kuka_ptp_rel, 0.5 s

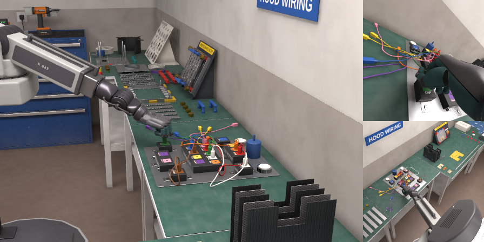R joints 23 67 35 21 -17 -14, 647 -209 40, 29 4 -96, 88 -40 25, 0, tips 36 65 102, 19 32 75, 4 31 82, -8 26 73, -18 29 64. Torso joints 698. Base. Camera 452 -1829 678, 14 93 -33, 99 -15 0

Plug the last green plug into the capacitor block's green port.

PTP_REL {A1 0.24, A2 0.26, A3 0.3, A4 5.59, A5 -1.24, A6 -3.69}
SET_middle({middle_x 0.4, middle_y -2.8, middle_z -5.2})
SET_ring({ring_x -1.2, ring_y -1.3, ring_z -2.5})
